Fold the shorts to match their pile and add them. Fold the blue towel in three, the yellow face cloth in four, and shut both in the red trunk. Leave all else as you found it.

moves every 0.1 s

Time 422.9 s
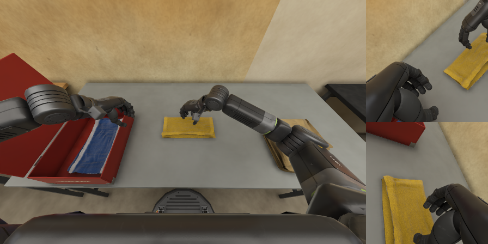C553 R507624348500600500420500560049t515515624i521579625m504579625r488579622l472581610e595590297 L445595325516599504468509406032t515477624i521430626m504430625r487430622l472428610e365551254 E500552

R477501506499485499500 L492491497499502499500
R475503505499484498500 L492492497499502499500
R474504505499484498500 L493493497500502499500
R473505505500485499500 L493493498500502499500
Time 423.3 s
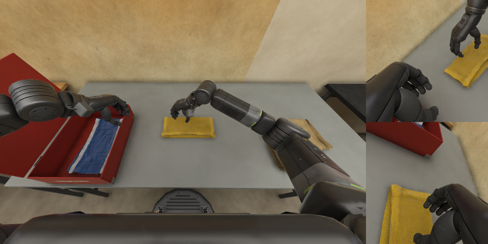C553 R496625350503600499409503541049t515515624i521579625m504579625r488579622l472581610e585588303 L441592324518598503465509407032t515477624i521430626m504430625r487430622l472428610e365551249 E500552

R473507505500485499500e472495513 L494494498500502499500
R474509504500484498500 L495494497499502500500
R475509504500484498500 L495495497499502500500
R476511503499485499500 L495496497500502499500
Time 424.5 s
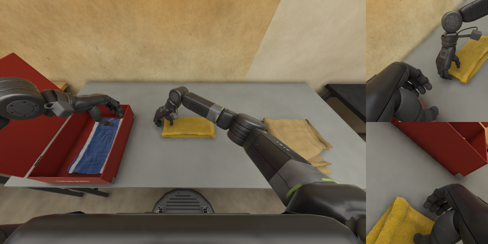C553 R475642353510599500401510500049t515515624i521579625m504579625r488579622l472581610e555588308 L436590322520598501460509409032t515477624i521430626m504430625r487430622l472428610e364551242 E500552

hold
R501499499
hold
R501499499500499500500
L502499498
hold
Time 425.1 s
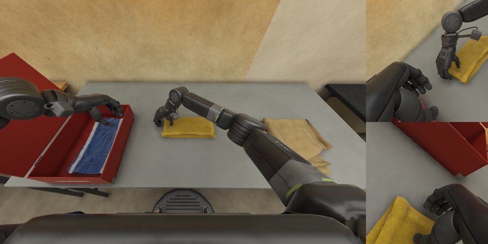C553 R475643353510599500401510499049t515515624i521579625m504579625r488579622l472581610e555589308 L436590321520598501460509409032t515477624i521430626m504430625r487430622l472428610e364551242 E500552

hold
hold
R500502500
R500505500
R501506499
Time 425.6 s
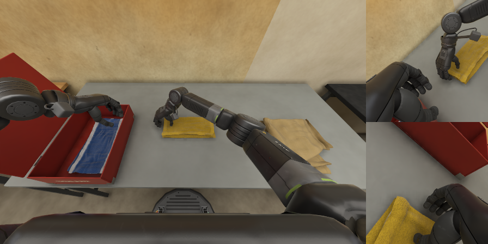C553 R475643353510599500401510499049t515515624i521579625m504579625r488579622l472581610e554589308 L436590321520598501460509409032t515477624i521430626m504430625r487430622l472428610e364551242 E500552

R501506499
R502506500
R501506499
R501503499
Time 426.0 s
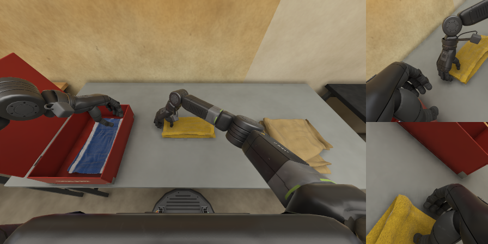C553 R475646353510599500401510499049t515514624i521578625m504579625r488579622l472581610e553590308 L436590321520598501460509409032t515477624i521430626m504430625r487430622l472428610e364551242 E500552

Ri500501501
hold
Ri500502501
Rt500503500i500498500m500498500r500497500l500499500
R503503499t500505500i500495500m500495500r500495500l500497500
R504503499500500498500t500505500r500495500l500497500
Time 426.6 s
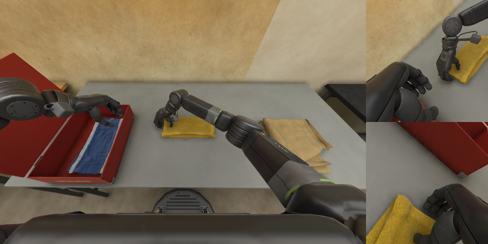C553 R474646353510600500400510499046t515515625i521577625m504577625r488577622l472580610e553590308 L436590321520598501460509409032t515477624i521430626m504430625r487430622l472428610e364551242 E500552

R505503499t500505500i500495500m500495500r500495500l500497500
R506503500500500497500t500505500i500495500m500495500r500495500l500496500
R506504500t500505500i500495500m500495500r500495500
R506504500t500505500i500495500m500495500r500495500l500496500
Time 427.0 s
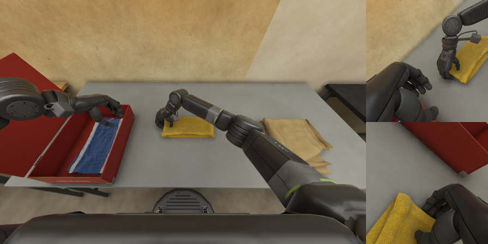C553 R475646353512599500401512499036t515520625i521572625m504571625r488571622l472576610e554590308 L436590321520598501460509409032t515477624i521430626m504430625r487430622l472428610e364551242 E500552

R506504499500500498500t500505500i500495500m500495500r500495500l500496500
R506504499500500497500t500505500i500495500m500495500r500495500l500496500
R506504500500500497500t500505500i500495500m500495500r500495500l500496500
R506504500t500506500i500495500m500495500r500495500l500495500
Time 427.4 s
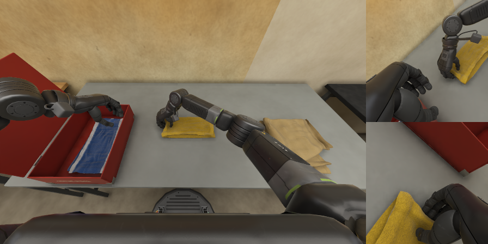C553 R477646353514599500401514499025t515525625i521567625m504564625r488564622l472571610e554589308 L436590321520598501460509409032t515477624i521430626m504430625r487430622l472428610e364551242 E500552

R506504500500500498500t500506499i500495500m500495500r500495500l500495500
R506504499500500497500t500506499i500496500m500495500r500494500l500494500
R505504499t500506500i500496500m500495500r500494500l500494500
R505504499500500498500i500496500m500495500r500494500l500494500
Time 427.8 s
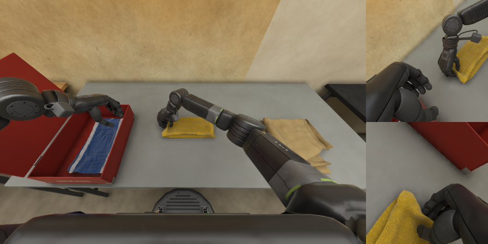C553 R478646353516599500401516499015t515530624i521561625m504559625r488558622l472564610e554589308 L436590321520598501460509409032t515477624i521430626m504430625r487430622l472428610e364551242 E500552

R506504500500500498500t500505500i500496500m500495500r500494500l500494500
R506504500500500498500t500507499i500496500m500494499r500494500l500494500
R506504500500500498500t500507499i500495500m500494499r500494499l500494500
R506504499500500498500t500503499i500495500m500493499r500495499l500494500
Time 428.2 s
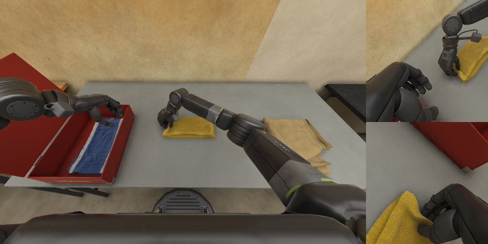C553 R479646353517598500402517499009t515532625i521558625m504555626r488551622l472557610e554589309 L436590321520598501460509409032t515477624i521430626m504430625r487430622l472428610e364551242 E500552

Ri500494500l501494500
Ri500493500m501499499l501495499
R504504500i500493499m501500499
Ri500492498
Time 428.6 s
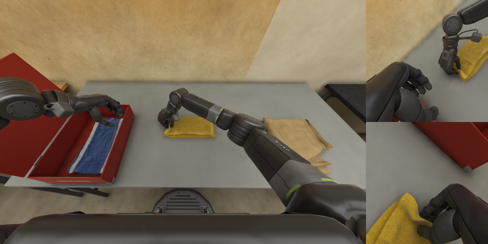C553 R479646353518598501402518499009t514529625i521554626m504553626r488548621l473550609e555589309 L437590321520598501460509409032t515477624i521430626m504430625r487430622l472428610e364551242 E500552

Rt502520494i499490496m500493497
Rt504535486i498483492m501489495
Rt506545477i497477488m501486493
Ri497478488
